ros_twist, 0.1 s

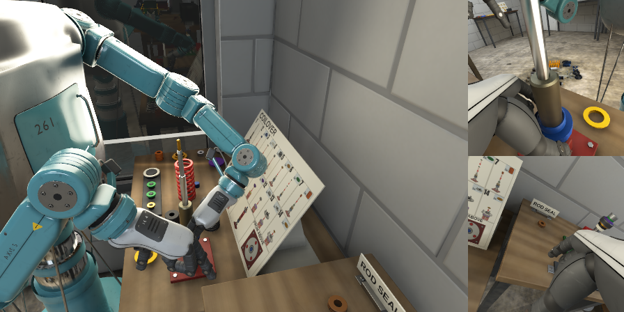R 439 -221 920, 0 14 -99, 100 -4 0, 72, tips 15 -12 123, 16 105 124, 6 44 74. L 404 -20 803, -52 11 -85, 20 98 0, 40, tips 16 -9 125, 15 -85 125, 7 -43 68. Base. Camera 573 -535 1329, -10 85 -51, 99 12 0

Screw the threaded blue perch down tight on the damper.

right_twist: {linear: {x: 0.000, y: 0.000, z: 0.000}, angular: {x: 0.00, y: 0.00, z: 0.00}}
right_gripper: {position: 0.072}
right_thumb: {thumb_x: 0.000, thumb_y: 0.000, thumb_z: 0.000}
right_index: {index_x: 0.000, index_y: 0.000, index_z: 0.000}
right_middle: {middle_x: 0.000, middle_y: 0.000, middle_z: 0.000}
left_twist: {linear: {x: 0.001, y: 0.003, z: 0.000}, angular: {x: 0.02, y: 0.00, z: 1.27}}
left_gripper: {position: 0.046}
left_thumb: {thumb_x: 0.010, thumb_y: -0.012, thumb_z: 0.000}
left_index: {index_x: 0.000, index_y: 0.000, index_z: 0.000}
left_middle: {middle_x: 0.000, middle_y: 0.000, middle_z: 0.020}
cmd_vel: {linear: {x: 0.000, y: 0.000}, angular: {z: 0.00}}
